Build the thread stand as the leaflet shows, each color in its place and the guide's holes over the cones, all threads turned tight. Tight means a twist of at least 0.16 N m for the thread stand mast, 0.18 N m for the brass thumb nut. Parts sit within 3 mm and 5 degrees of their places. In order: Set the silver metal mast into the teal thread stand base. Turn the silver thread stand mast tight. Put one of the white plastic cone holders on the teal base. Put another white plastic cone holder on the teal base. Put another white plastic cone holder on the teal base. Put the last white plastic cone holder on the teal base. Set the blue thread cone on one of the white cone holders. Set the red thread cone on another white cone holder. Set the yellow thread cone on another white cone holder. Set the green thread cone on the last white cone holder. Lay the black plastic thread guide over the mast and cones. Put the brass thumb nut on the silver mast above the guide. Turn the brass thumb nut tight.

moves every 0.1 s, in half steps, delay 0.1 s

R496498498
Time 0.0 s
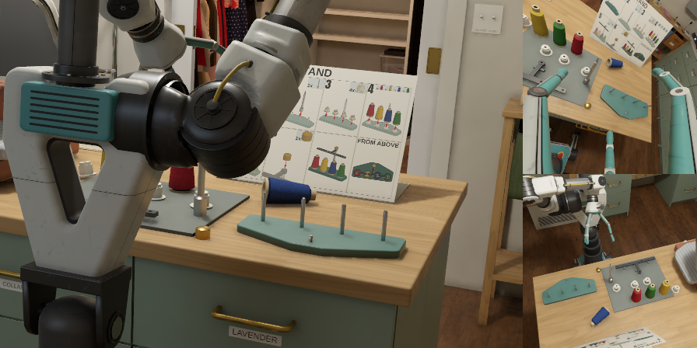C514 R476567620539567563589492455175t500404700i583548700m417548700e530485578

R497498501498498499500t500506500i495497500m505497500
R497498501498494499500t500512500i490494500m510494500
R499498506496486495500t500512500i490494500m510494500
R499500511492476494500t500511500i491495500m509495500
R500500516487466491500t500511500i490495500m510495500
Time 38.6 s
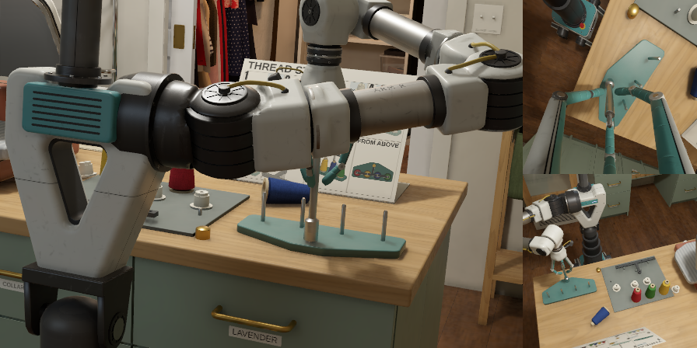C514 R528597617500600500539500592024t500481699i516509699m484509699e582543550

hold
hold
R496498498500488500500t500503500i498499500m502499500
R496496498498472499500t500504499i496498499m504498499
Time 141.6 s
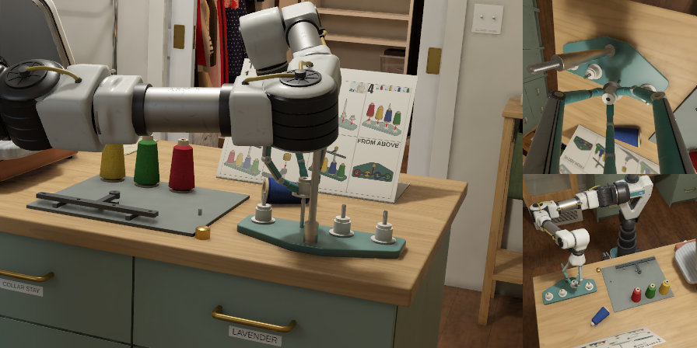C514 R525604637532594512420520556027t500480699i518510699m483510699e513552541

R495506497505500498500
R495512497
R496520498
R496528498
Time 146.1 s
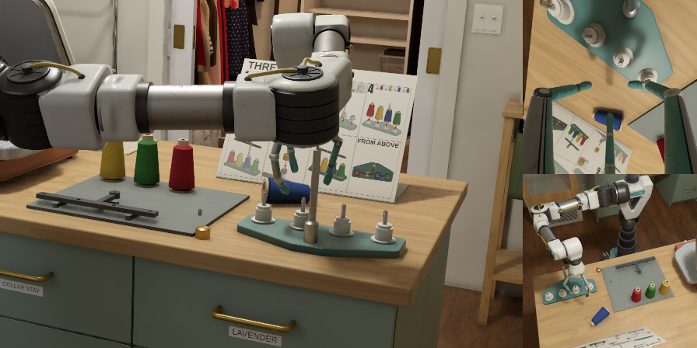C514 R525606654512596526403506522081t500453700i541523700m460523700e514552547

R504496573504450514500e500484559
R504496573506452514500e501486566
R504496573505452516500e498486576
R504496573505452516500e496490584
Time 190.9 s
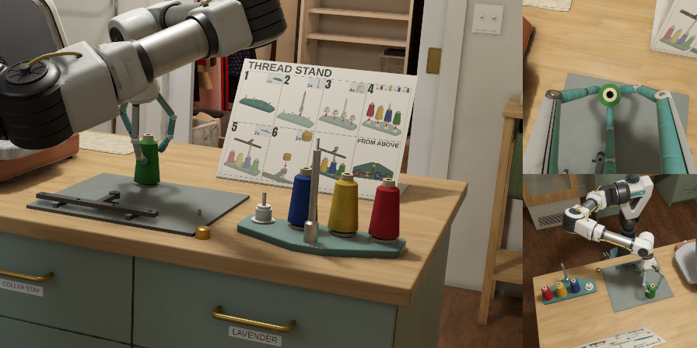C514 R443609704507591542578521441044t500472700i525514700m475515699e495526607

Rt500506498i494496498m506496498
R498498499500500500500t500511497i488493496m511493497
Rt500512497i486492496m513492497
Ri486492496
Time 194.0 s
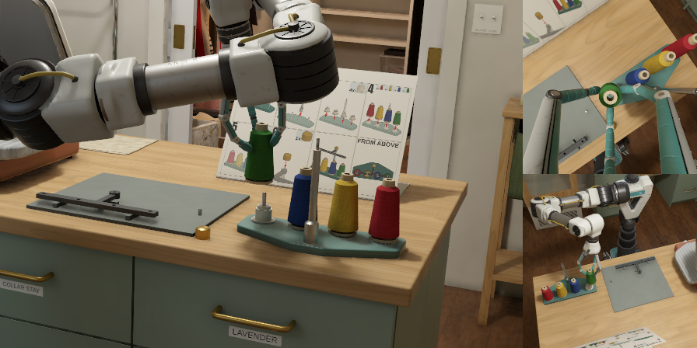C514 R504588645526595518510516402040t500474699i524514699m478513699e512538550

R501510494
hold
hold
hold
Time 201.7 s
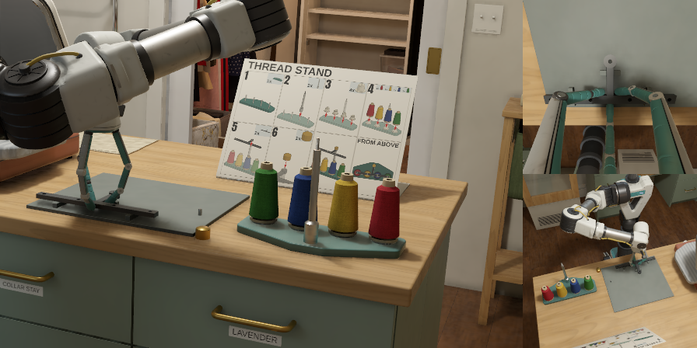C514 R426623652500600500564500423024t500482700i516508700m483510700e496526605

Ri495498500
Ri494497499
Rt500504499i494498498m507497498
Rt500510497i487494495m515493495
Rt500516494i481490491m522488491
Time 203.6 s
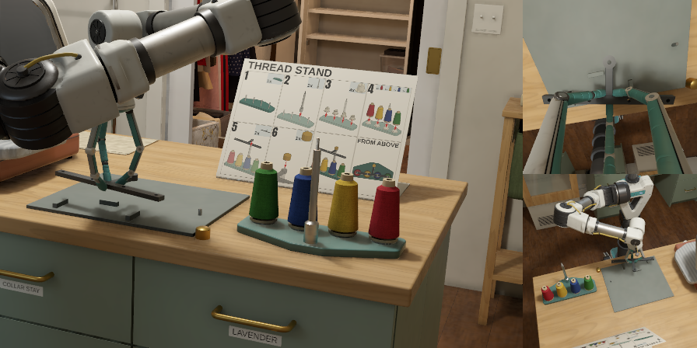C514 R434612651500600500545500411018t500485699i511505699m483509700e500523595

R561470487500554500500e526506434
R561470487501554498500e523504435
R561470487501554498500e520504438
R559470486501554498500
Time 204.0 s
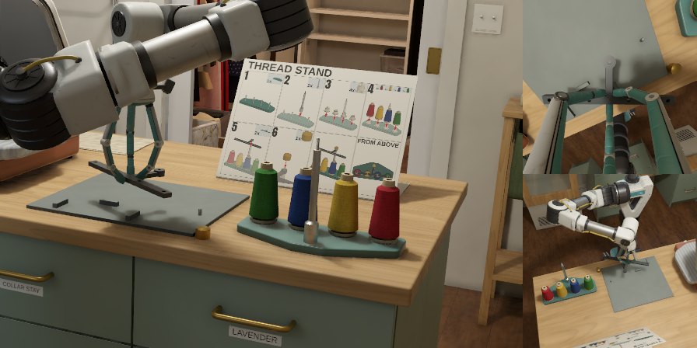C514 R444608649499600500517501402018t500485699i511505699m483509700e504523585

R561470487500554500500
R561470487500554500500
R562470486500554500500i485494494m517491494
R561470487500552500500
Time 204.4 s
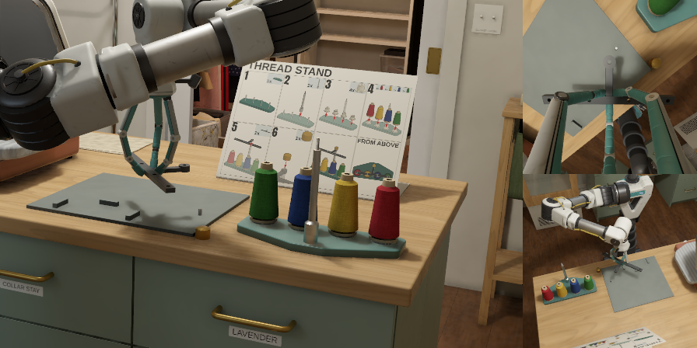C514 R454604647499600501488501401018t500485699i511505699m483509700e507525576

R559470486498552499500e517530455
R559470486498552499500
R561468487500554500500
R561470487501554498500
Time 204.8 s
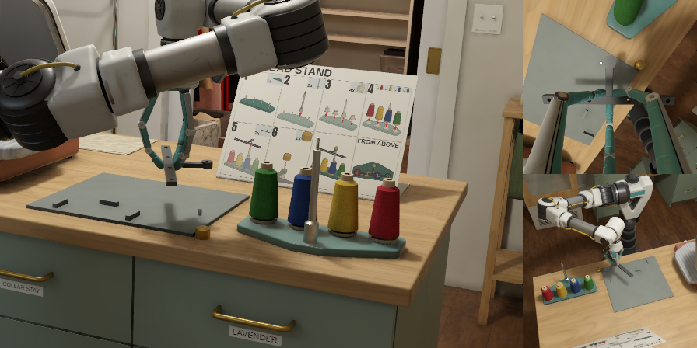C514 R463600645499600501461500408018t500486699i511505699m483509700e509528569

R561468487501554498500
R561470487499554497500
R561470487500554500500
R561470487500554500500
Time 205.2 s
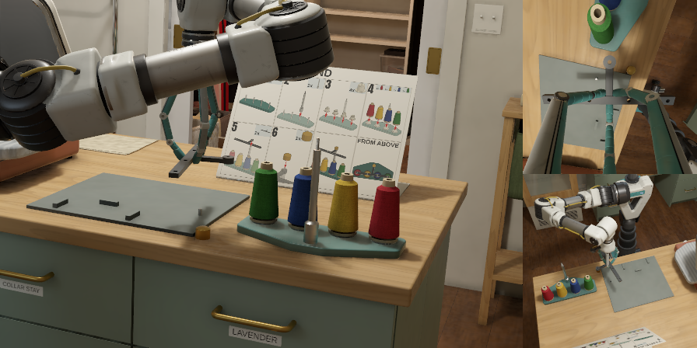C514 R473595643500600501436501423018t500486699i511505699m483509700e511531562

R559470486500554500500
R559470486500554500500
R561468487500554500500e502508471
R561468487500554500500
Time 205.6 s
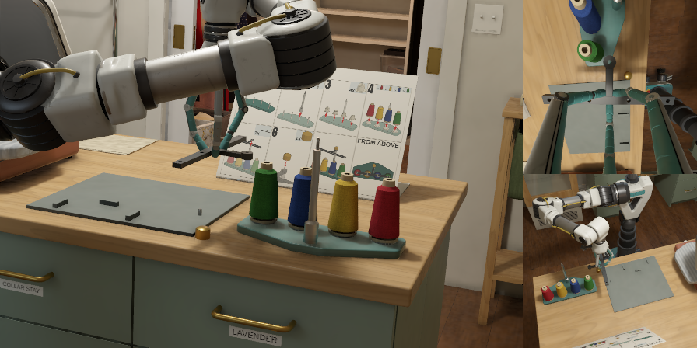C514 R483591641500600501417500445018t500486699i511505699m483509700e512534558

R562470486500554500500i484495494m518492494
R561470487500554500500
R561470487500554500500
R561468487500554500500
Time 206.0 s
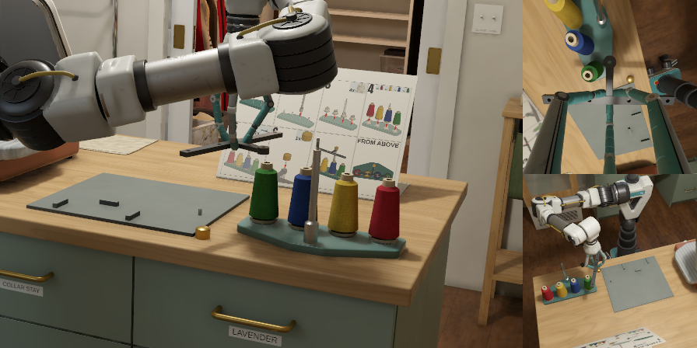C514 R493587640499600502404500471018t500486698i511506699m483509700e512535554

R559468486500554500500
R559470486500552500500
R559470486500552500500
R561470487501552498500e498496490
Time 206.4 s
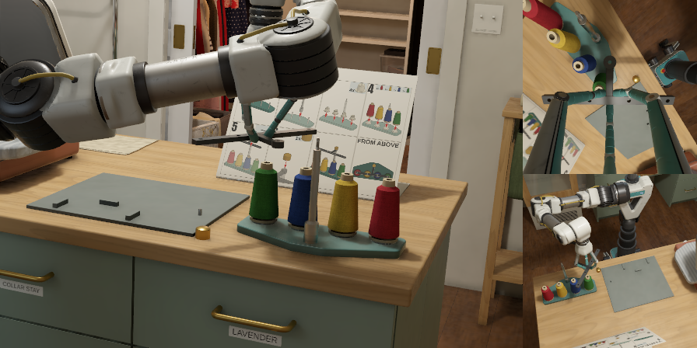C514 R503582638499600502400499500018t500486698i511506699m483510700e512536552

R561468487500554500500
R561468487500554500500
R559468486500554500500
R561470487498554499500
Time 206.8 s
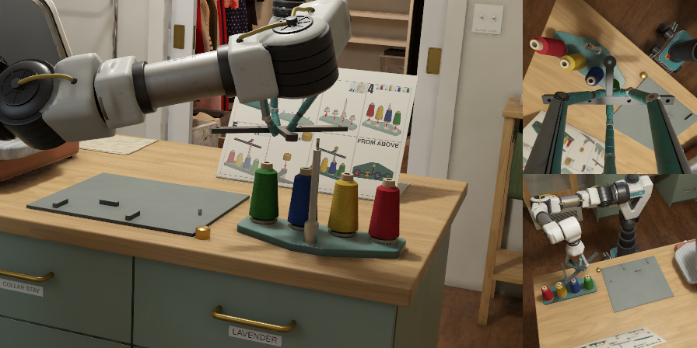C514 R513578636499600502404499528018t500486698i511506699m483510700e512535550

R559470486498554499500
R559468486501554498500
R559470486501554498500
R558476485501552498500
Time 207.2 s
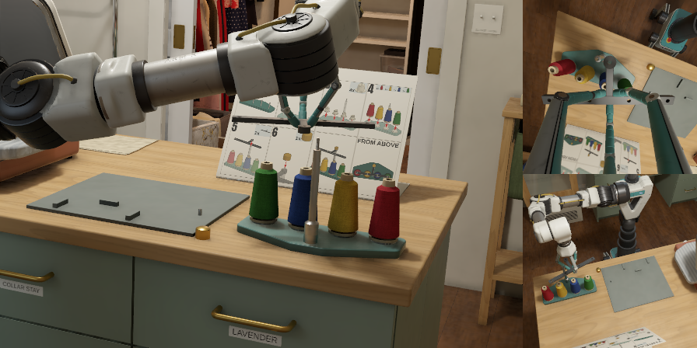C514 R523574634500600502416499554018t500486698i511506699m483510700e511534550

R552486487500546500500
R536504492500534500500
R521518495
R508520498
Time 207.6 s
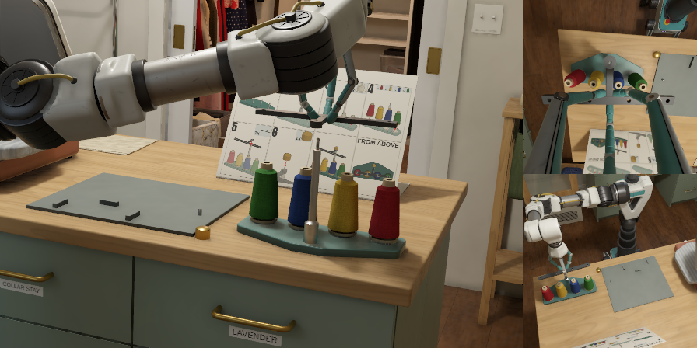C514 R532572632500600502432498574018t500486698i511506699m483510700e511533551

hold
hold
R496498498
hold
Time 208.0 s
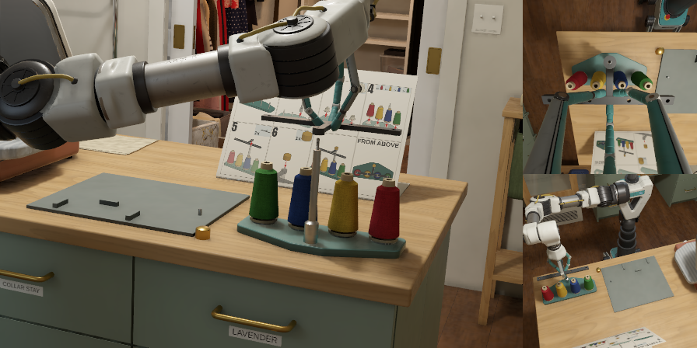C514 R533575632500600502435499576018t500486698i511506699m483510700e512535550

hold
R496500498
R496502498499500502500
R496506498
R496510498499498502500
R496512498
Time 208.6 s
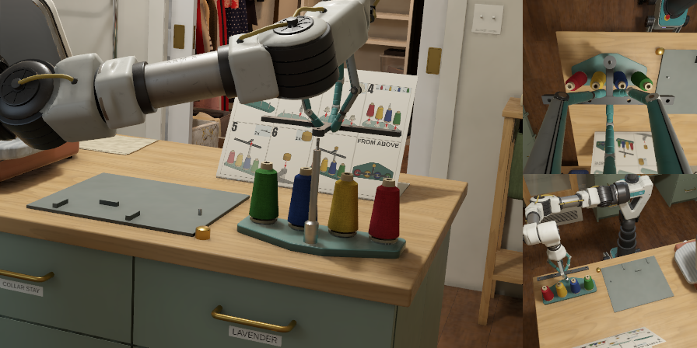C514 R533575632500600502435498576018t500486698i511506699m483510700e512535550

R496514498
R496516498t500508498m519492493
R496520498
R496522498
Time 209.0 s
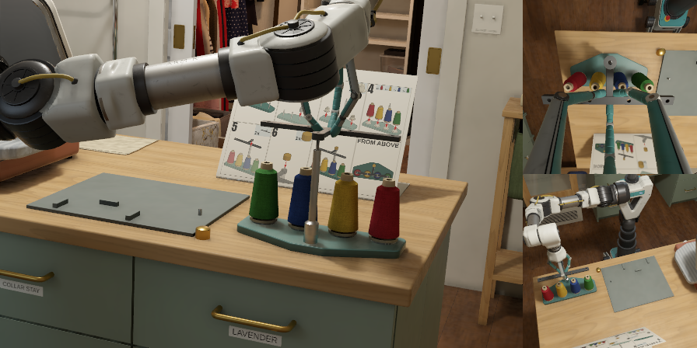C514 R533578632499600502434498575018t500486698i511506699m483510700e512536550

R496520498
R496514498
hold
hold
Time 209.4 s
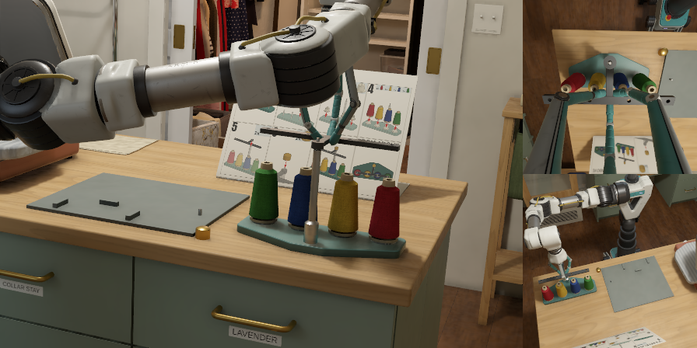C514 R533581632499600502434498575018t500486699i511506699m483510700e512538549

hold
hold
R493496501502494501500
R490496502502486501500
R486496501500480500500
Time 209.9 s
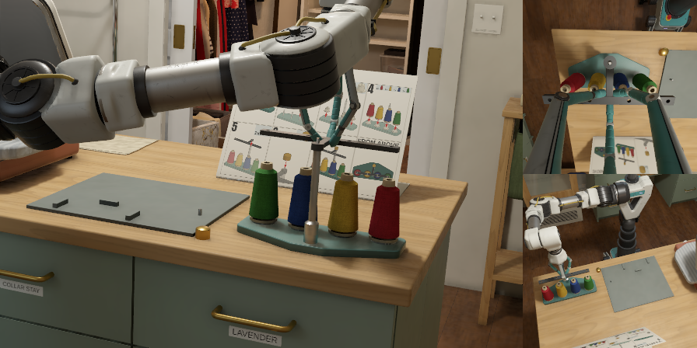C514 R533582632499600502434498575018t500486699i511506699m483510700e512538549

R483498502500476500500
R483498502500476500500
R483496502500476500500
R487496500
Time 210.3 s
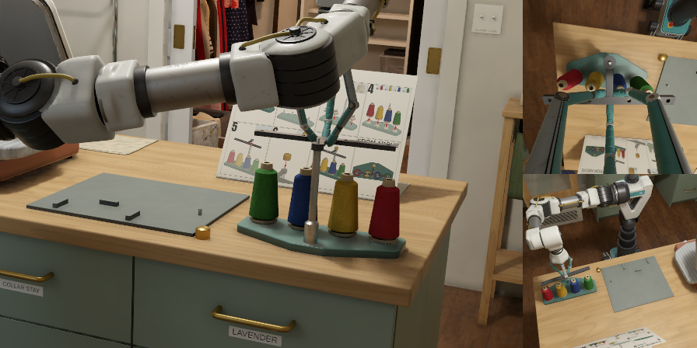C514 R531582633499600502426498567018t500486699i511506699m483510700e512538549

R491496500500490500500t500506498i487496495m514493495
Rt500502500i496499499m505498499
R496496498t500499500i501500500m499500500
Rt500499500i501500500m499501500
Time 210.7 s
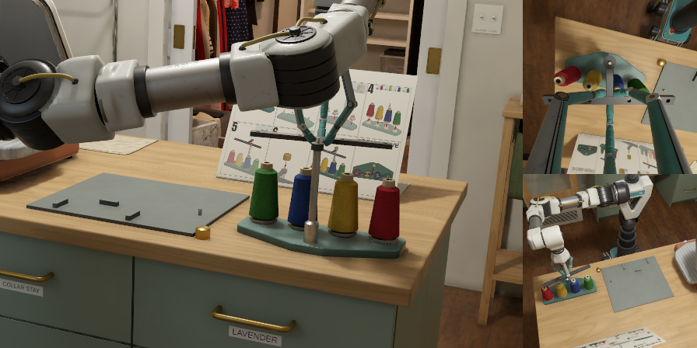C514 R530582633499600501421498562019t500486699i511506699m483510700e512538549

Rt500498500i501501500m499501500
Rt500498500i502501500m499501500
Rt500494500i506504500m496502500
Rt500493500i508505500m496502499
